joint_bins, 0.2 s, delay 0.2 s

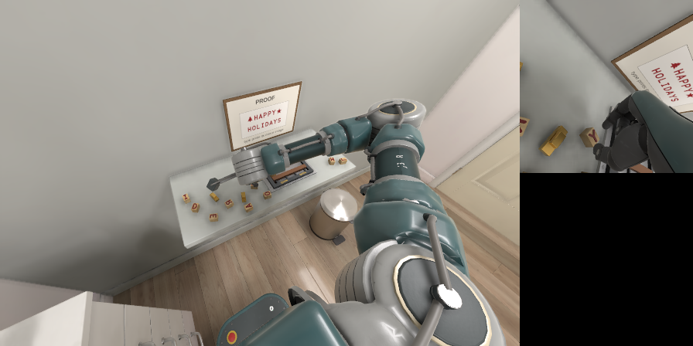R joints 89 58 -105 131 41 -90 84, 459 -206 896, -5 -27 -96, 98 -18 0, 13, tips 15 27 124, 15 67 126, 6 44 74, -10 40 66, -21 39 59. Torso joints 664. Camera 121 -41 1381, 56 -31 -77, -49 -87 0

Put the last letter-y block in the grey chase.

132 148 126 115 172 185 42 34 128 128 128 128 128 128 128 128 128 128 128 128 128 128 128 128
